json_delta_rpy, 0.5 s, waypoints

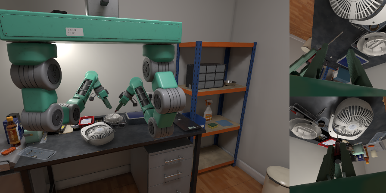R 408 -122 220, 40 47 -79, -85 51 -13, 14. L 446 -75 226, -7 -43 -90, 98 15 -14, 45. Base. Camera -687 95 623, 90 -35 -27, -36 -93 0

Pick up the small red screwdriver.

{"right": {"position": {"x": 30.4, "y": 9.4, "z": -6.0}, "rotation": {"roll": 2.1, "pitch": 21.2, "yaw": -33.5}, "grip": 0.00}, "left": {"position": {"x": 32.4, "y": 19.6, "z": -31.5}, "rotation": {"roll": 11.5, "pitch": 20.7, "yaw": 56.8}}, "base": {"forward": 0.0, "left": 0.1, "turn_left": 0.0}}
